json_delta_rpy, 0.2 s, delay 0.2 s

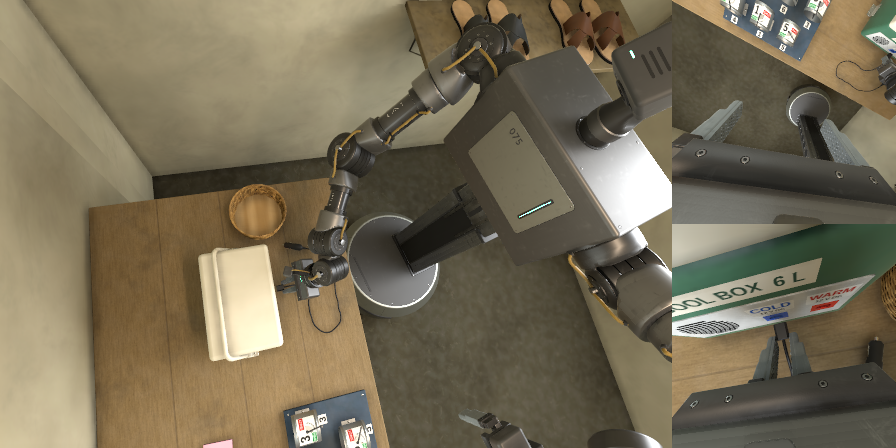R 596 -37 68, 52 -12 -85, -23 -97 0, 17. L 436 412 513, 0 0 -100, 0 -100 0, 110. Base. Camera 699 75 1190, -28 -19 -94, -89 43 17

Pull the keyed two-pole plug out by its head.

{"right": {"position": {"x": -0.8, "y": 0.0, "z": 0.1}, "rotation": {"roll": 0.0, "pitch": -0.2, "yaw": -0.1}, "grip": 0.00}}
